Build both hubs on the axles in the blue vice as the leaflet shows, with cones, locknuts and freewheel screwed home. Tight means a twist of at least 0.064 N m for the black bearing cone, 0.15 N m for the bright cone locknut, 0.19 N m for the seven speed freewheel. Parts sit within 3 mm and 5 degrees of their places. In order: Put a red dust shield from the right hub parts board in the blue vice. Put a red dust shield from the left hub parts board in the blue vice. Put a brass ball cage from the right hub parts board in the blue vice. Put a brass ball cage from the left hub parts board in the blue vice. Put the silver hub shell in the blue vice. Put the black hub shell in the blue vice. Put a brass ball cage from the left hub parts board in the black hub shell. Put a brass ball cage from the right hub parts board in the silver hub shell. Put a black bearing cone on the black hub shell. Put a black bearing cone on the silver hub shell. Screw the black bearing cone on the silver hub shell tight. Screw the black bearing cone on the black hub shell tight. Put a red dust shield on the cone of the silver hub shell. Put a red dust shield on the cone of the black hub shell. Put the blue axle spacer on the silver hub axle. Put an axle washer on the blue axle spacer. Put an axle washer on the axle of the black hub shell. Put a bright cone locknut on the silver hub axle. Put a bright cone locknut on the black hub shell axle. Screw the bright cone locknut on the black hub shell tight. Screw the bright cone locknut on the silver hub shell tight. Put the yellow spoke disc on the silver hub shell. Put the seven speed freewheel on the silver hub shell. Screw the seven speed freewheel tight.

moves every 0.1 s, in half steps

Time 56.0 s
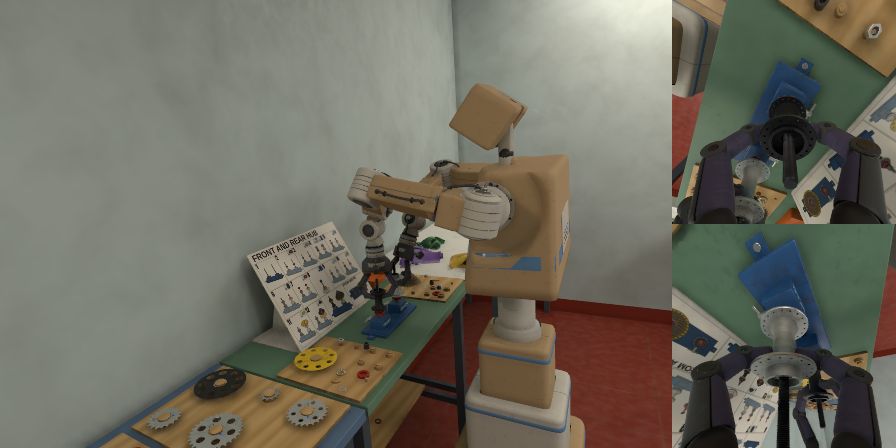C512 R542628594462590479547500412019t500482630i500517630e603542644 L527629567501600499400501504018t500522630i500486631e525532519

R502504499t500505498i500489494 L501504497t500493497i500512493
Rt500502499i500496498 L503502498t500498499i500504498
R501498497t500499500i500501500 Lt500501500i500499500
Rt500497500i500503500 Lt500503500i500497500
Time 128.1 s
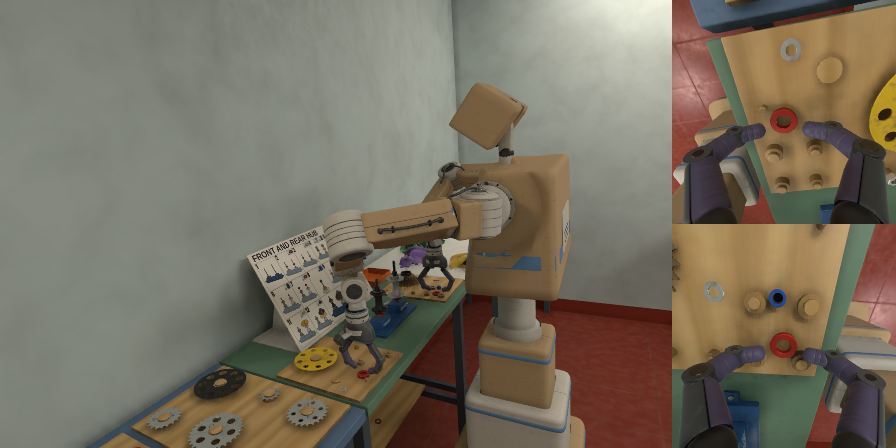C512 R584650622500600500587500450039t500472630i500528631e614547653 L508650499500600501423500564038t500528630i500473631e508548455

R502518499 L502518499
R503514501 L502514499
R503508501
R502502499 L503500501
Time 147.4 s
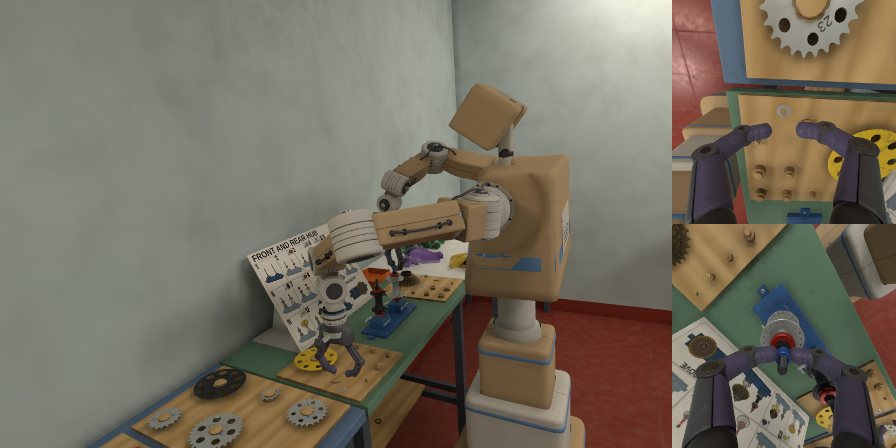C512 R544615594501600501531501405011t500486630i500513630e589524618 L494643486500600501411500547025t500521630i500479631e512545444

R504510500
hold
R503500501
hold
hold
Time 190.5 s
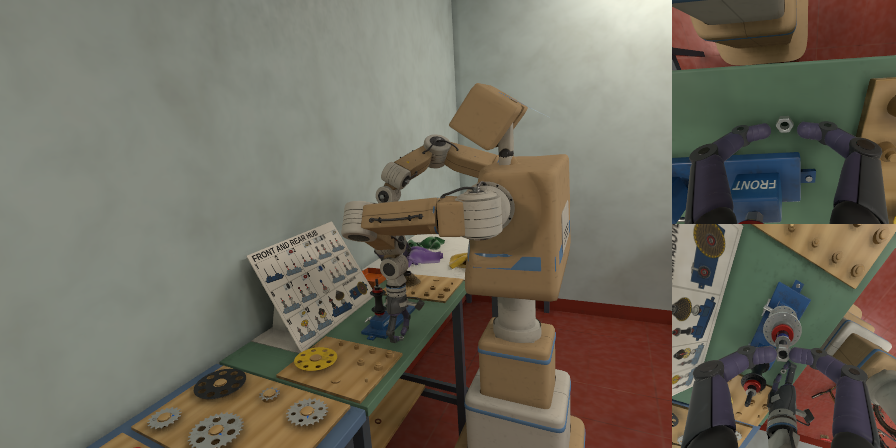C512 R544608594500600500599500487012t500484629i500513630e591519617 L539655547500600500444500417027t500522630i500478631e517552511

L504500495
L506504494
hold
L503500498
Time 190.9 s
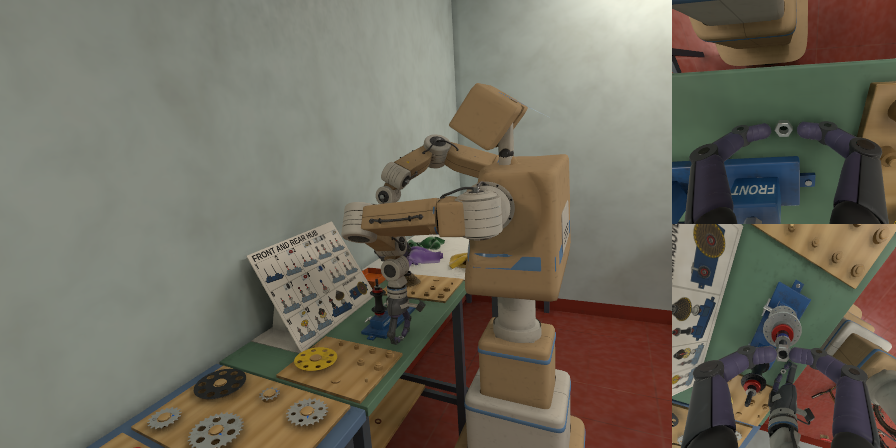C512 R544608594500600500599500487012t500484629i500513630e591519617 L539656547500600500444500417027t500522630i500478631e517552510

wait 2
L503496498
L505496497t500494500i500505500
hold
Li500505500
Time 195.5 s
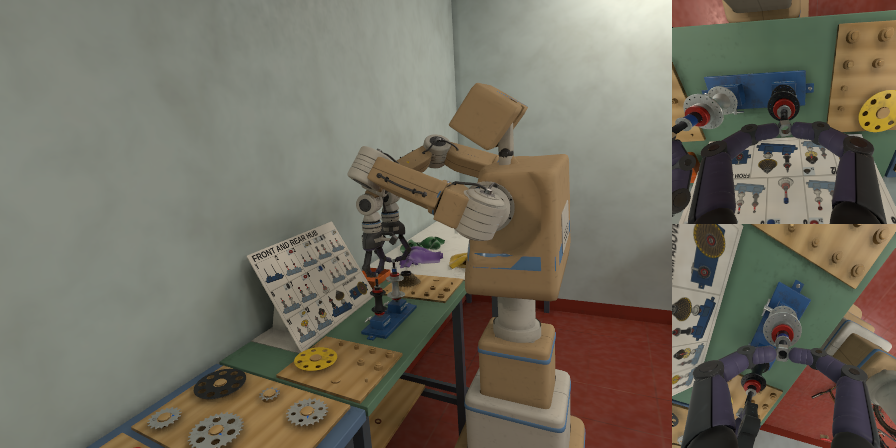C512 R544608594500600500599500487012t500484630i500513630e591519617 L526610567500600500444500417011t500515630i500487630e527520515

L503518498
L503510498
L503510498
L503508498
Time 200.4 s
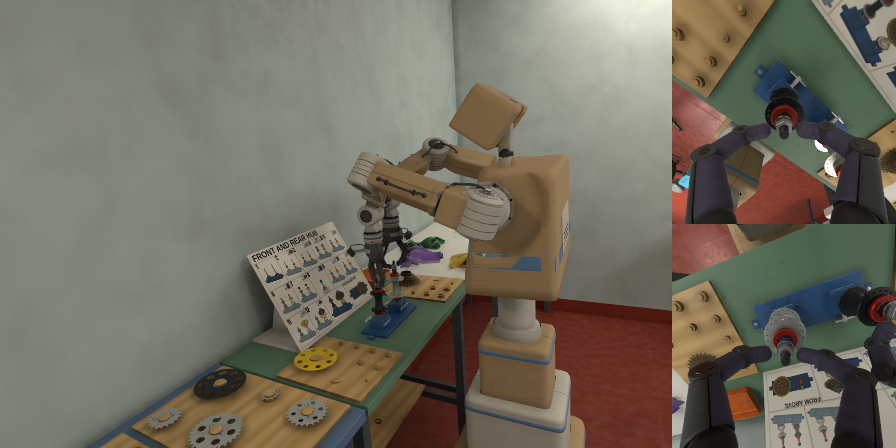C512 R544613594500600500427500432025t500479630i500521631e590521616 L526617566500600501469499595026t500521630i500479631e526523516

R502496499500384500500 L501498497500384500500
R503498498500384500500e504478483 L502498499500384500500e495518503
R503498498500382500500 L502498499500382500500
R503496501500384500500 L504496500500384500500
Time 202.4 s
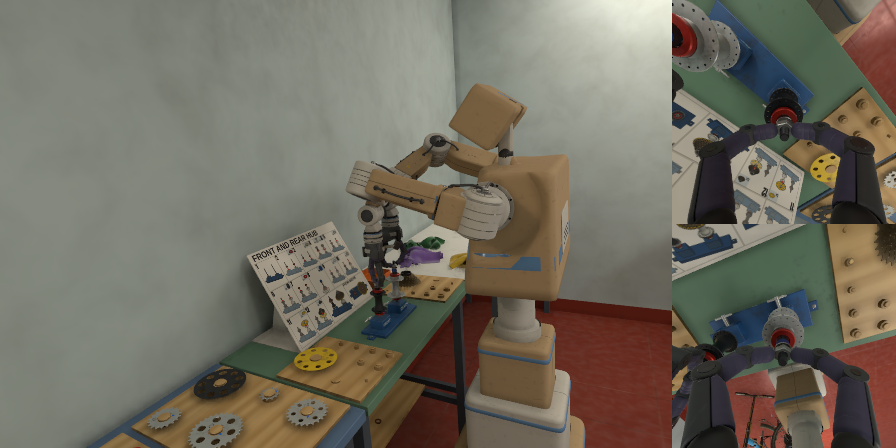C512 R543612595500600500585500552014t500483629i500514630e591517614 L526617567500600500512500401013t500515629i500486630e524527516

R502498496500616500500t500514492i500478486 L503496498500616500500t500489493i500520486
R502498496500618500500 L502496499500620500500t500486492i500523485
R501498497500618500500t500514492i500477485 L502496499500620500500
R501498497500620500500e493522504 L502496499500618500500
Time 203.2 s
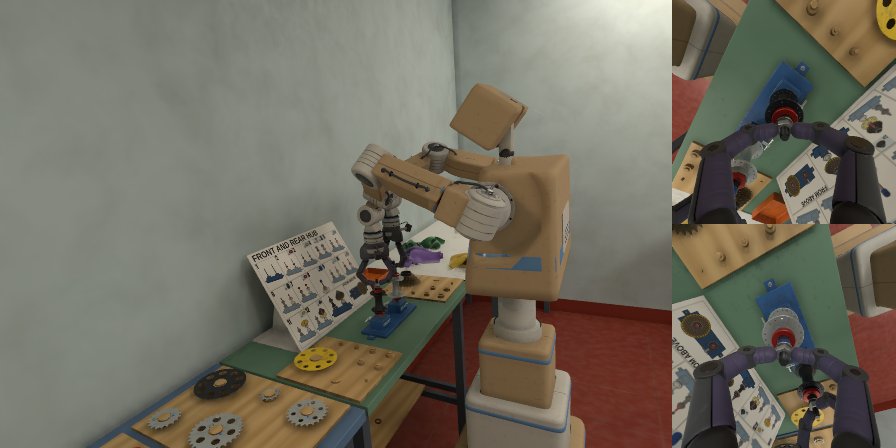C512 R544612594500600500552500414014t500484629i500515631e589524618 L526617566500600500401500489012t500515629i500486630e529519517

R499498498500618500500e497502495 L502498499500618500500
R500498500500618500500e497502495 L502498499500618500500e501502502
R500498500500620500500e498500494 L502498499500618500500e498506501
R498498501500616500500e497502495 L502498499500616500500e498506501
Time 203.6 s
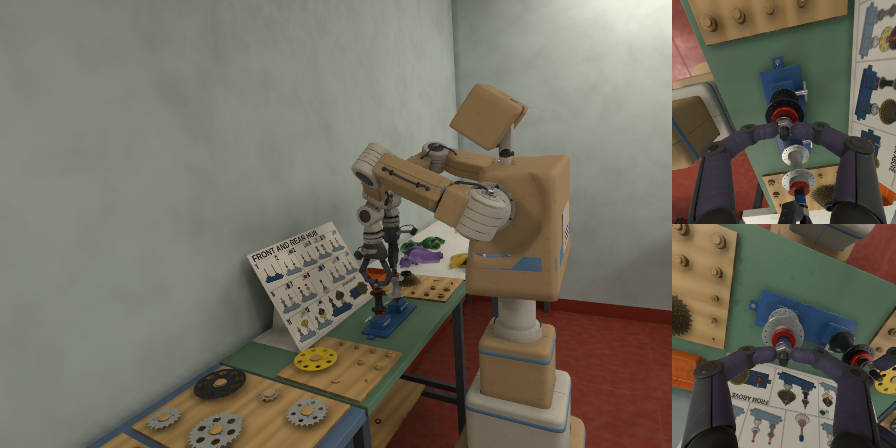C512 R544612594500600500462500408014t500484629i500515631e589524618 L526617566500600500432500573012t500515629i500486630e529518517

R498498501500620500500e497504495 L502498499500620500500e499504503
R499498503500620500500e498500497 L502498499500618500500e499504503
R501498502500620500500t500510494i500481489e498502497 L502498499500618500500t500489494i500518489e499504503
R501498502500616500500t500504498i500493497e499502498 L503498501501616502500t500496498i500507497e499504503
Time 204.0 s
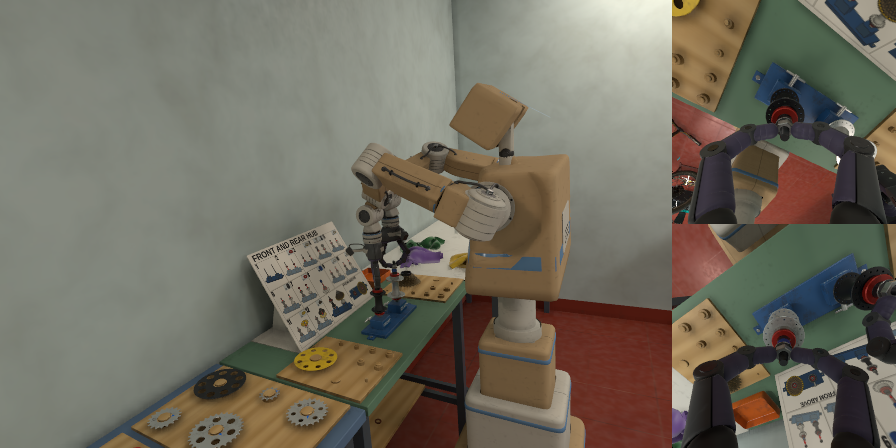C512 R543612594500600500406500467014t500484629i500514631e589524618 L526617566501600500509500600013t500515629i500486630e529518517

R502498503500612500500t500499500i500501500 L503498501501612502500t500501500i500499500
R502498503501574502500t500497500i500503500 L503498501500574500500t500503500i500497500
Rt500495500i500505500 Lt500506500i500495500
R504500500500504500500 Lt500506501i500494500
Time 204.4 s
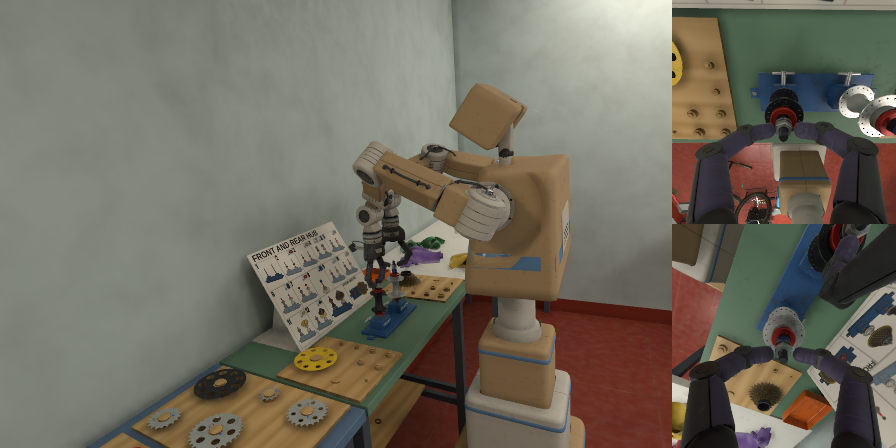C512 R543612594500600500400500509021t500480629i500518631e589526619 L526617567501600500550500587021t500520629i500482631e530517518

R503498498t500498500i500503500 L502498496501500502500t500503501
L502498496i500498500
Lt500499500
R503498498500492500500 L502496499500492500500
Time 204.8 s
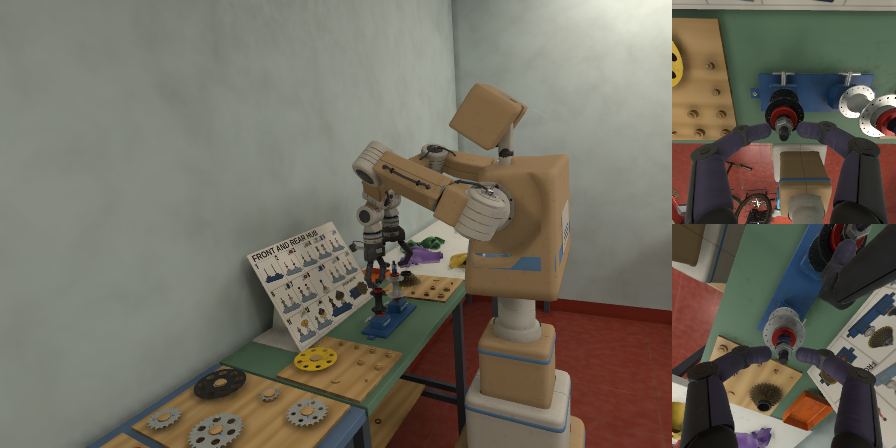C512 R543612594500600500400500509025t500479629i500520631e589526618 L526617567500600500550500587026t500521630i500479631e530517518

R502498499500454500500 L502496499500454500500
R502498499500410500500e502482489 L502498499500410500500
R503498498500388500500 L503498498500388500500
R503496498501382502500 L502498496500382500500
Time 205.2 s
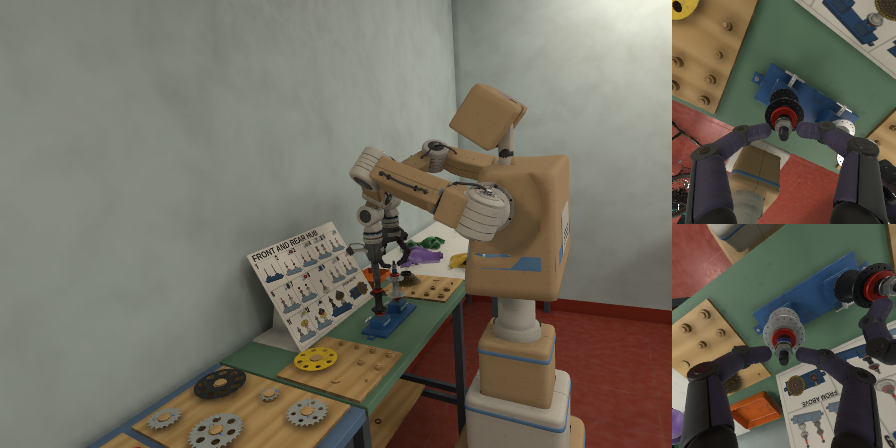C512 R543612594500600500414500449025t500479629i500520631e589523617 L526617567500600500489500599025t500521630i500479631e528520517

R503496501500382500500 L503496498500382500500
R503498501500384500500e504476483 L502498499500382500500
R502498499500386500500 L502498499500384500500
R503496498500384500500 L503498498500384500500
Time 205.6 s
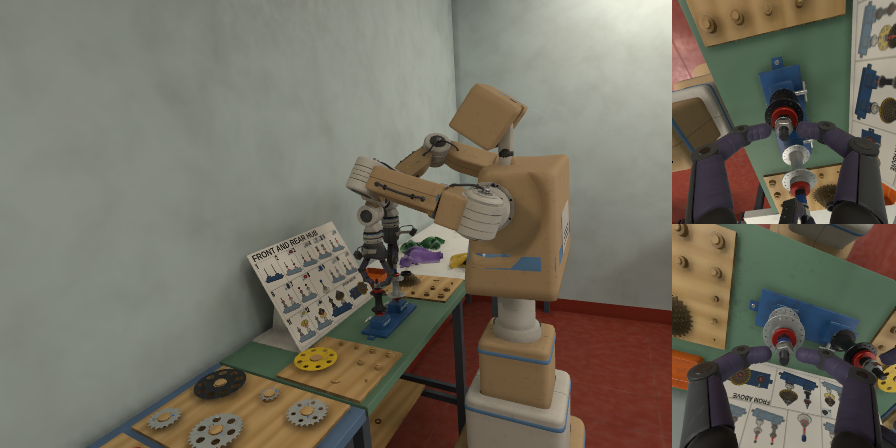C512 R543612594500600500480500402025t500479629i500520631e590518614 L526617567500600500419500558025t500521630i500479631e525525516

R502496499500382500500 L502498499500382500500
R503498501500384500500e500494493 L502498499500384500500e498512504
R504498500500382500500e499502498 L503498498500384500500e503500505
R503498498500382500500e498506504 L503498498500384500500e505500504
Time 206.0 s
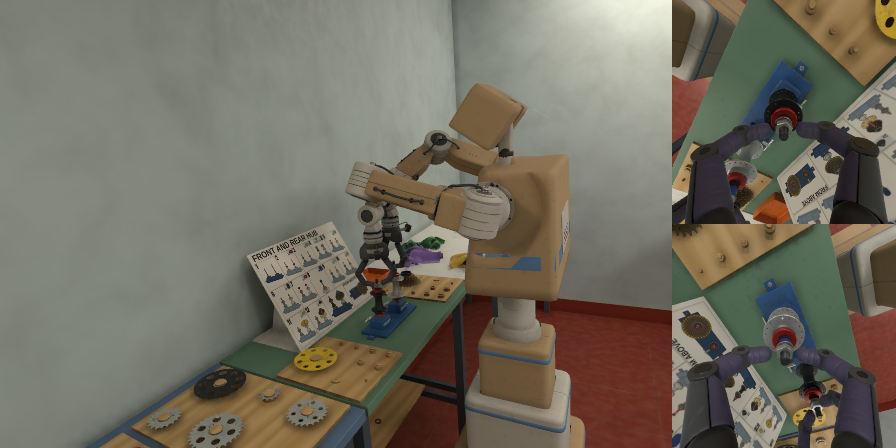C512 R543612594500600500559500420025t500479629i500520631e591515612 L526617566499600500402499480025t500521630i500479631e524528516

R502496499500382500500e498506501 L503498498500382500500e502502503
R502496499500382500500 L502498499500380500500e502502503
R503498501500382500500e499502498 L502498499500382500500e502502503
R503498498500380500500e497506502 L502498499502380499500e502502503
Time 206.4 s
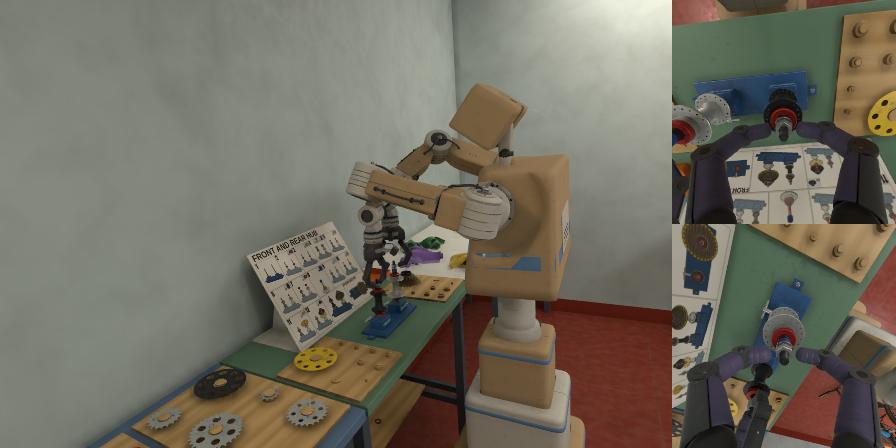C512 R543612594500600500600500491025t500479629i500520631e591515612 L526617566499600500450499413025t500521630i500479631e524528516

R503498501500384500500e498508504 L502496499502382499500e501504502
R502498499500382500500t500506501i500495500e497504499 L502496499500382500500t500495500i500505500e502502503
R502498499500384500500e499502498 L503498498500384500500e502504503
R503496498500390500500t500505500i500495500e498504501 L503498498500392500500i500505500e502502503
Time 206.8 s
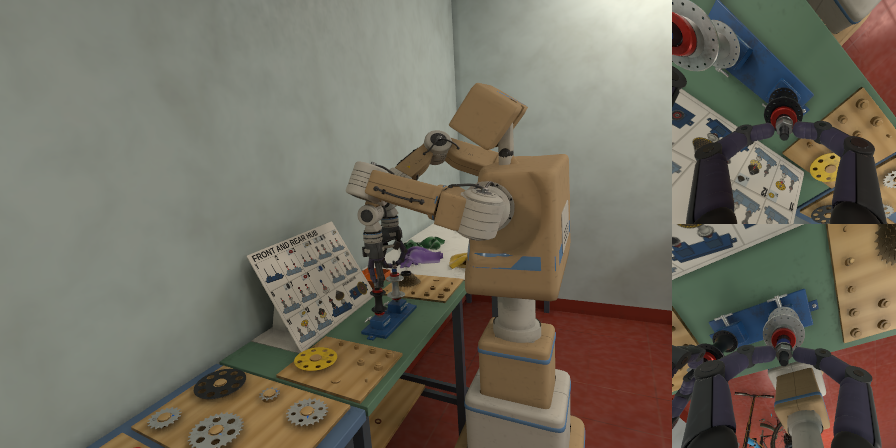C512 R543612594501600500574500568016t500484630i500516631e591516612 L526617566500600499531500405018t500517630i500483631e524528516

R503498498500430500500t500503500i500495500 L503498498500430500500t500502500i500505500
R502498499500480500500t500501498i500495497 L502496499500480500500t500500499i500504498
R503498501501542502500t500507495i500487492 L503498498500542500500t500493496i500512493
R502498499499588503500t500512491i500480486 L503498498500590500500t500490494i500516490
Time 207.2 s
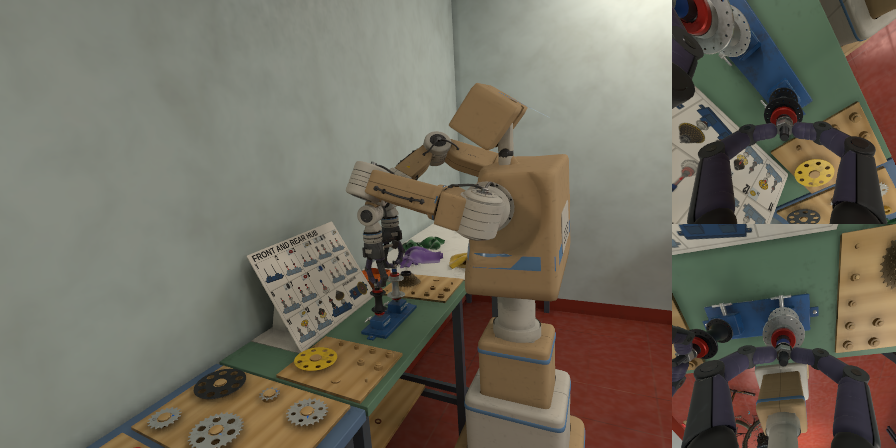C512 R543612594500600500573500568013t500485629i500514630e590516613 L526617567500600499532499405014t500516629i500485630e524528516

R503496498498612501500t500511493i500481488 L503498498500612500500t500493496i500513492
R503496498500620500500t500512493i500480487 L503496498500618500500t500493496i500515491
R502496496500618500500 L503496498500618500500t500491495i500517490
R501496497500620500500t500514492i500478486e494522506 L503496498500620500500t500490494i500519488e515476505
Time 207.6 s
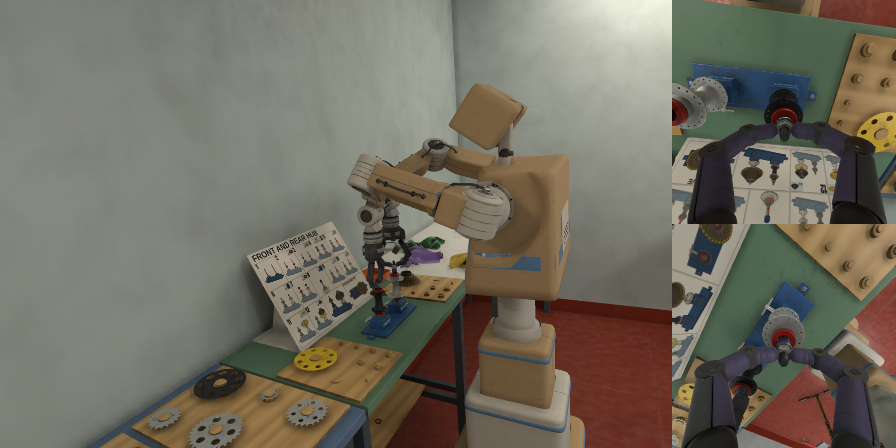C512 R544612594500600500600500491011t500486629i500514630e590521617 L526617567500600499451499413013t500516629i500486630e526524517

R501496497500616500500 L503496498500616500500t500488493i500521486
R501498497500618500500 L502496496501618502500
R501498497500616500500e496512500 L501496497500616500500t500485492i500523485
R501498497500618500500e497502495 L501496497500618500500
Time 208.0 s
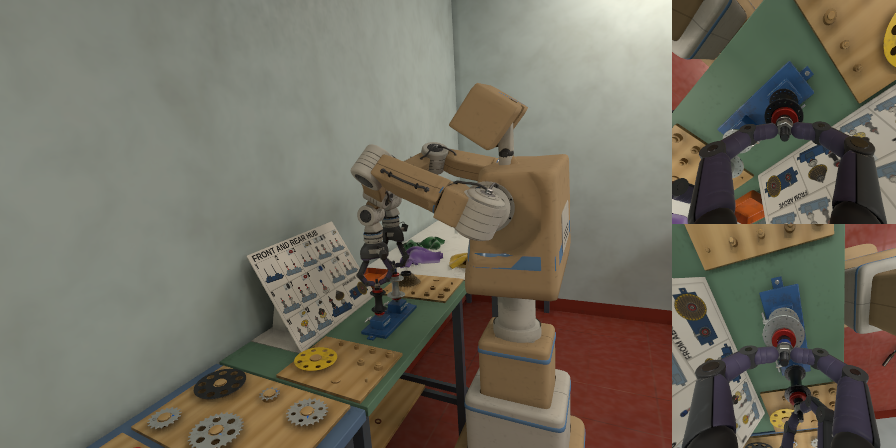C512 R544612594500600500560500420011t500486629i500514630e589525619 L526617567500600500402500478013t500516629i500486630e529519517

R501498497500618500500e498500494 L501496497500618500500e507494503
R501498497500618500500e498502497 L502498499500618500500e497506499
R499498498500618500500e497500495 L502498499500618500500e494510499
R500498500500618500500e497502495 L502498499500620500500
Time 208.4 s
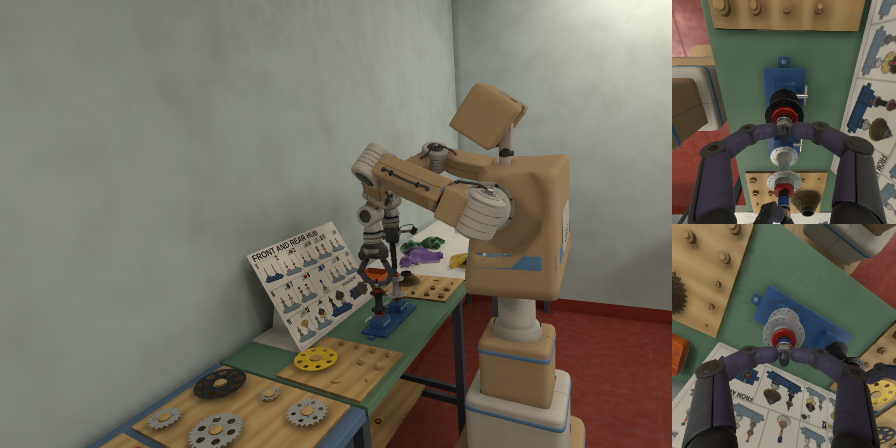C512 R544612594500600500481500402011t500486629i500514630e589524618 L526617566500600500419500558013t500515630i500486631e529518517

R500498500500616500500e498504497 L502498499500616500500e501502502
R500498500500618500500e498502497 L502498499500618500500e497506499
R500498500500620500500e498500497 L502498499500620500500e497504499
R500498500500618500500t500510494i500482489e499502498 L502498499500616500500t500489494i500519489e501502502
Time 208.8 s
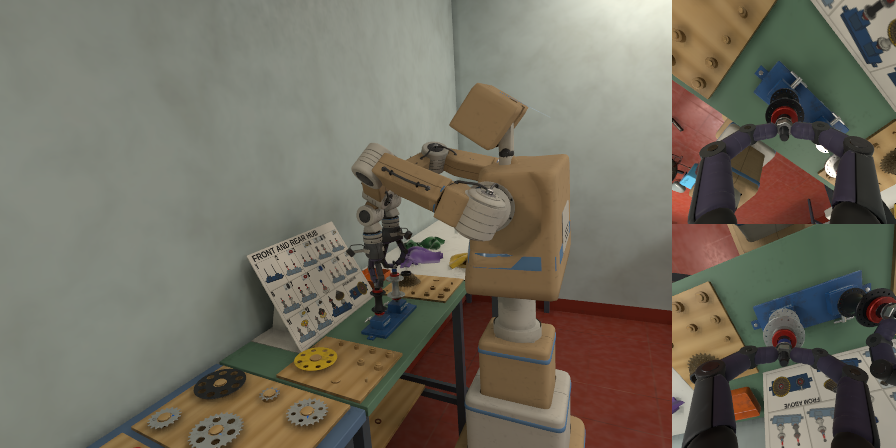C512 R544612594500600500414500448011t500486629i500514630e589524618 L526617566500600500489500599013t500515630i500486631e529518518

R501498502501618502500t500504498i500493497e499502498 L502498499500616500500t500496498i500507497e498504501
R501498502501610502500t500499500i500501500 L502498499500610500500t500501500i500499500
R501498502500570500500t500497500i500503500 L502498499501572502500t500503500i500497500e498504501
R503498501500522500500t500495500i500505500 L502498499501522502500t500505500i500495500
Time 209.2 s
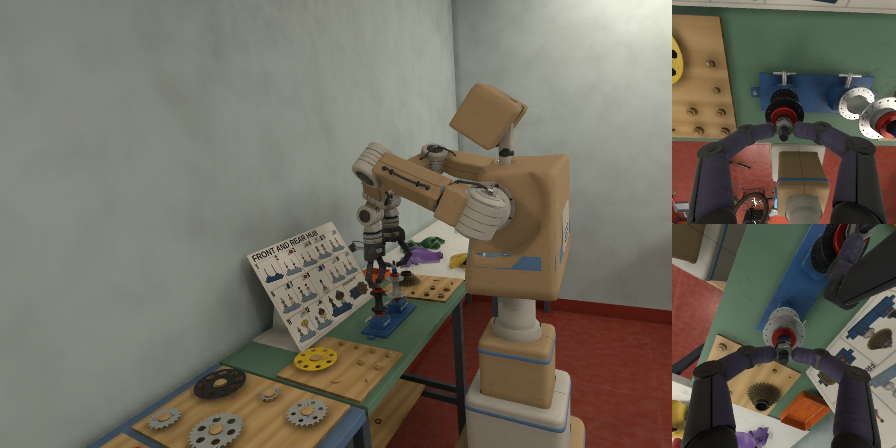C512 R543612594500600500400500508016t500483630i500516630e589526618 L526617567500600500549500587018t500518630i500483631e530518518

R502498499500458500500t500494500i500506500e502486492 L503498498500458500500t500506500i500495499
R503498498500410500500i500504500 L503498498500410500500t500503500
R503496498500386500500t500498500 L503498498502388499500i500498500
R503496498500384500500 L501498497500384500500t500499500
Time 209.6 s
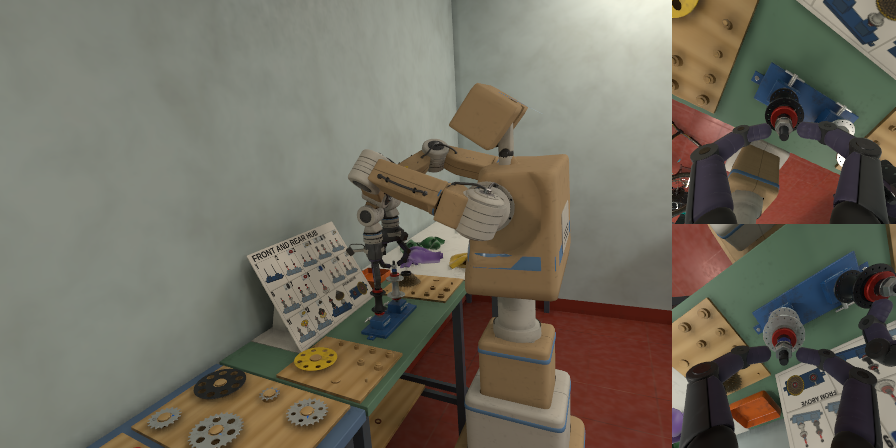C512 R543612594500600500415500448026t500478630i500521630e589522617 L526617566500600501489499599026t500522630i500479631e527522516

R502498499500384500500t500501500 L502498499500384500500
R503498501500384500500 L502498499500384500500i500501500
R503496501500382500500 L503498498500382500500
R503496498500382500500 L503496498500380500500e495520503
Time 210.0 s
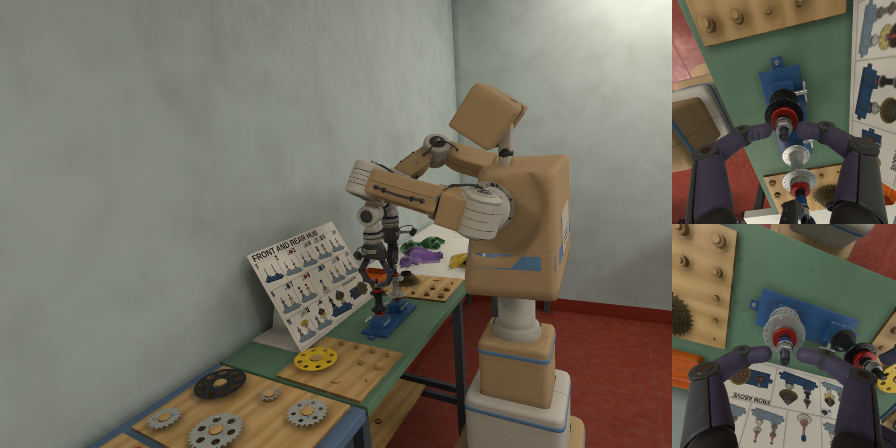C512 R543612594500600500480500402025t500479630i500521630e590518615 L526618567500600501419500559025t500521630i500480631e524527516

R503498498500382500500 L503498498500382500500e500510504
R503498498500382500500e501492490 L502498499500382500500e500506504
R503498501500382500500e498500497 L502498499500382500500e500508504
R502496499500382500500e497504499 L502496499500380500500e503502505
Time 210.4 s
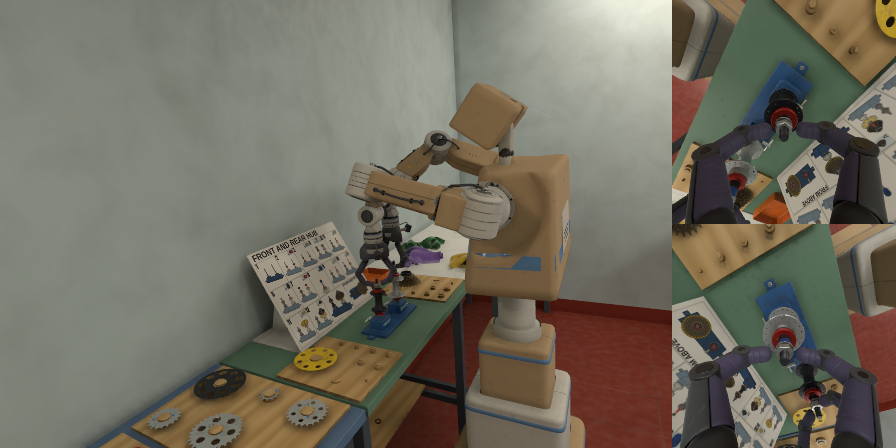C512 R543613594500600500560500420025t500479630i500521630e591516613 L526618566499600500402500479025t500521630i500480631e523528516

R502498499500382500500e497504499 L502498499500382500500e504504502
R503498498500384500500e498504501 L503498498500384500500e504502502
R504496500500380500500e497502499 L503498498502382499500e504498502
R503496498500380500500e499502498 L502496499500382500500e502498503
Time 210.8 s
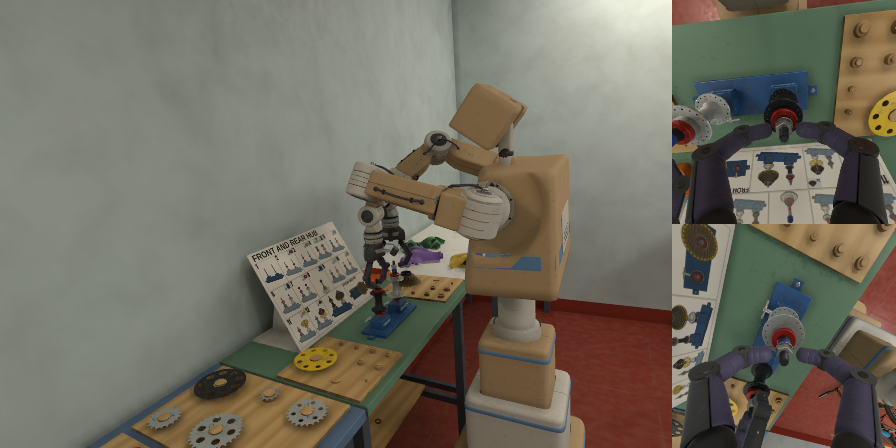C512 R543612594500600500600500491025t500479630i500521630e591516613 L526617566499600500450500413025t500521630i500480631e524528516

R502498499500384500500e497504499 L502496499500382500500e504502502
R502498499500384500500t500504500i500495500e498504497 L503498498500382500500t500496500i500505500e499506503
R502498499500384500500e497504499 L503498498502384499500e501504502
R502496499501388502500t500504500i500495500 L502498499502390499500t500496500i500505500e501502502
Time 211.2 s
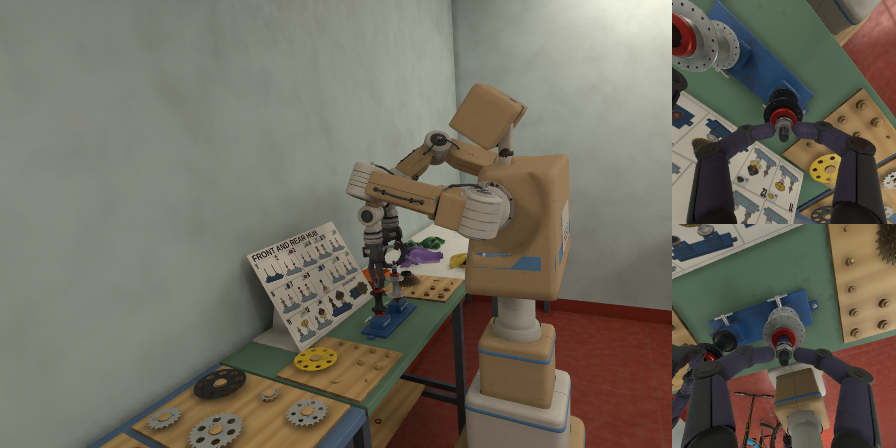C512 R543612594501600500580500560019t500482630i500517631e591516612 L526618567500600500522500402018t500518630i500483631e524528516

R503498501500430500500t500503500i500495500e498506501 L502498499500430500500t500497500i500505500
R504498500500470500500i500501500 Lt500500499i500504498
R503498501t500500499i500496498 Lt500494496i500513492
Rt500506496i500488493 L503498498500500500500t500489492i500520486
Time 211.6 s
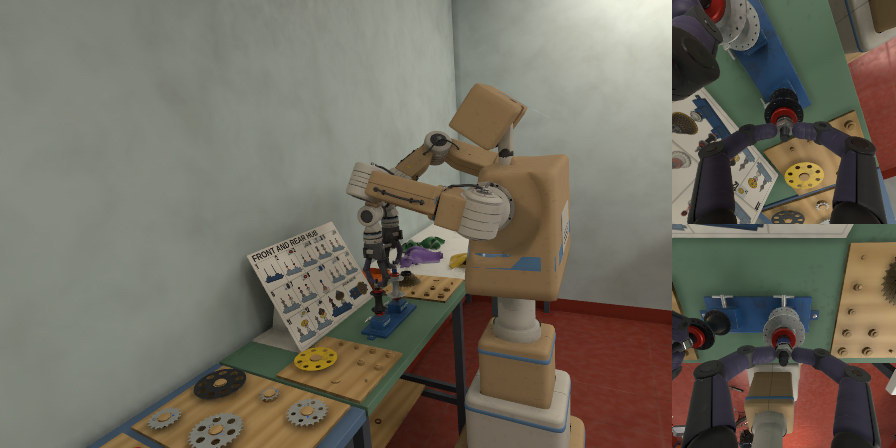C512 R543612594501600500557500582014t500484629i500515630e591516613 L526618567500600499550500414014t500516629i500486630e524528516

Rt500511493i500480488 Lt500487492i500522485
Rt500513492i500479487 Lt500486493i500522486
R503496498500508500500t500514492i500478486 L503496498500508500500i500523486
R503496498500546500500 L503496498500548500500
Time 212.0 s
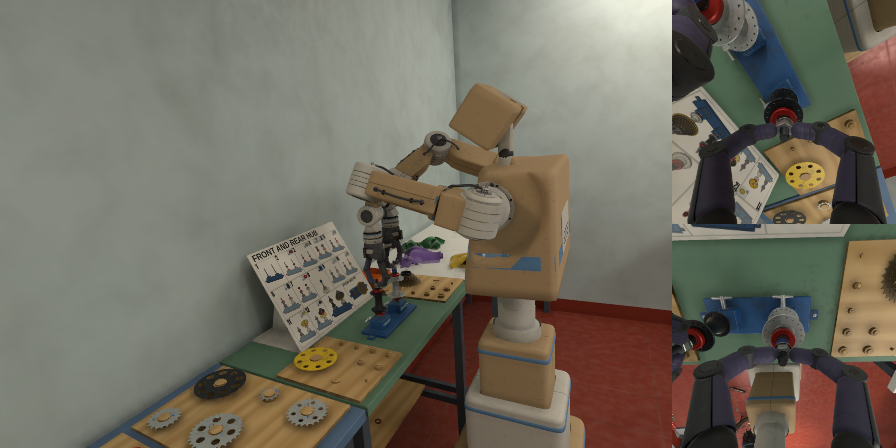C512 R543612594501600500562500579012t500485629i500513630e591516613 L526618567500600499546499411014t500516629i500485630e524528516

R502498499500588500500t500514492 L503496498500590500500t500487492i500523485
R502498499500612500500 L503498498500612500500
R502498499501616502500 L503498498501616502500
R502498499501618502500 L503498498500618500500e515474505
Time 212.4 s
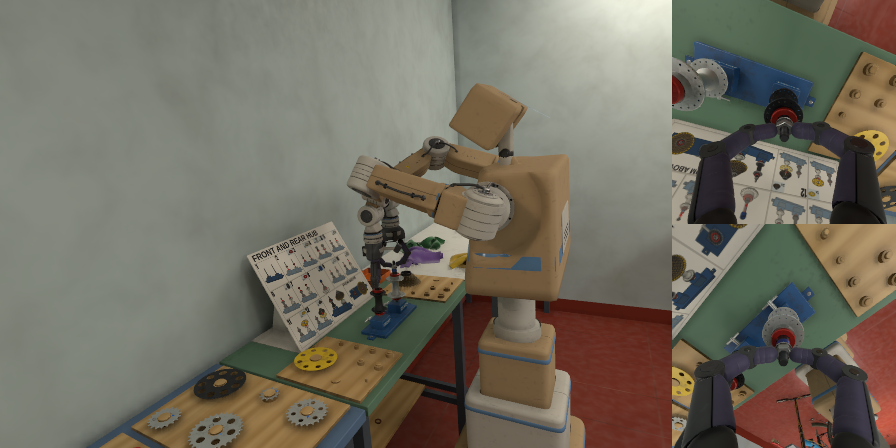C512 R544612594500600500597500523012t500485629i500513630e590520616 L526618567500600500480500402014t500516629i500485631e525525516

R501498497500618500500 L503498498500618500500
R501498497500618500500 L502498499500616500500
R502498499500618500500e497514502 L502498499500618500500
R502498499500618500500 L502498499501618502500
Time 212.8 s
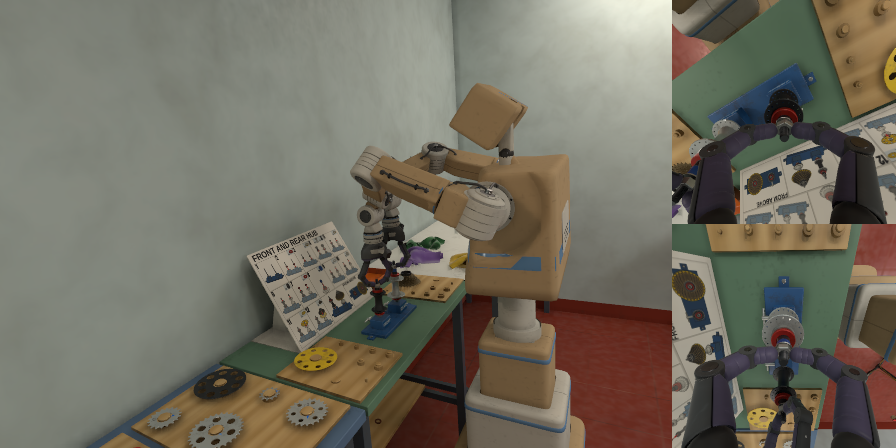C512 R544612594500600500576500434011t500485629i500513630e589524618 L526618567500600500409500459013t500516629i500486631e528520517

R500498500500618500500e498502497 L502498499501618502500e507492503
R500498500500618500500e498502497 L502498499500616500500e501500502
R500498500500616500500e498500497 L502498499500616500500e498504501
R500498500500618500500e500500496 L502498499500618500500e501502502
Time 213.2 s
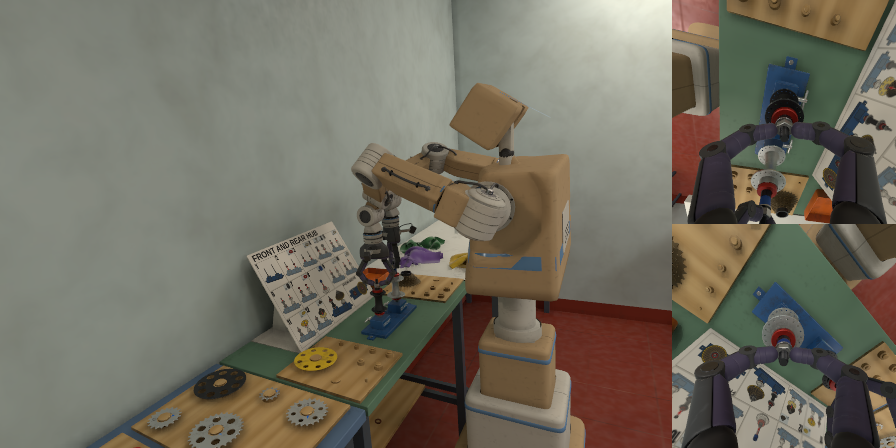C512 R544612594500600500502500400011t500486629i500514630e589525618 L526618566500600500408500540013t500516629i500486631e529518517

R500498500500618500500e498500497 L502498499500618500500e501502502
R500498500500618500500e498502497 L502498499501618502500e498504501
R501498502500616500500e498500497 L502498499501616502500e498506501
R501498502500618500500e498502497 L502498499500618500500
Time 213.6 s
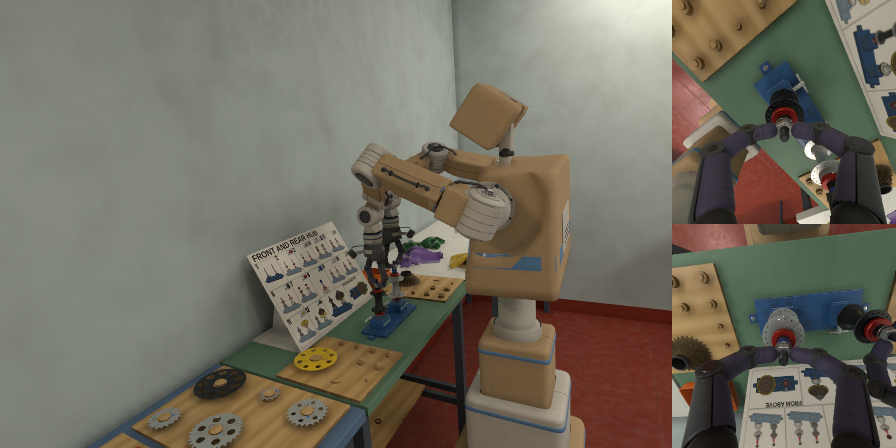C512 R543612594500600500428500431011t500485629i500513630e589524618 L526618566500600500467500595014t500516629i500485631e529518517

R503498501500620500500t500510494i500482489e499502498 L502498499500620500500t500490494i500518489e502502503
R503498501500620500500t500504498i500493497e499502498 L502498499500620500500t500496498i500507497e498506501
R503498501500610500500t500499500i500501500 L502498499501610502500t500501500i500499500
R503498501500572500500t500497500i500503500e497506499 L502498499501572502500t500503500i500497500e503502505
